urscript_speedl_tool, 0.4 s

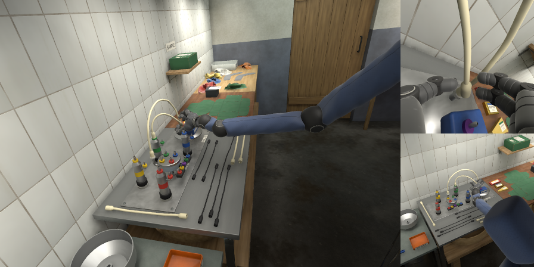R -195 558 1230, -63 28 72, 45 -62 64, 32, tips 0 -28 158, 15 27 160, -15 26 160. Base. Camera 701, -5 47 88, 99 12 0

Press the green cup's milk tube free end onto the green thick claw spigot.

speedl(in_tool([0.002, 0.000, 0.015, 0.00, 0.00, 0.00]), a=5)
rq_move(200)
set_thumb([0.000, 0.000, 0.000])
set_index([0.000, 0.000, 0.000])
set_middle([0.000, 0.000, 0.000])
set_base([0.000, 0.000, 0.000])
